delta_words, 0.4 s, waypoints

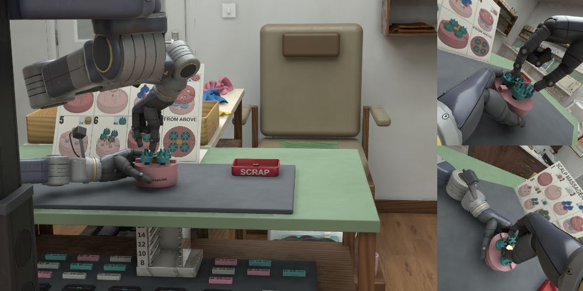R -177 365 1688, -3 100 1, -65 -3 76, 19, tips 15 23 125, 16 71 126, 6 43 73, -10 40 65, -21 40 58. L -157 432 1700, 94 25 -22, -28 20 -94, 96, tips 16 10 123, 24 -108 124, 5 -104 126, -12 -102 123, -28 -98 106. Base. Camera 485, 0 22 98, 100 1 0

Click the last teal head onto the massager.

R right 49 up 60 near 10 tipaway 0 open 22t500485500i500514500m500501501r500500500l500500501 L left 3 down 3 away 1 tipnear 1t500513495i498486490m499486491r500485492l499486491
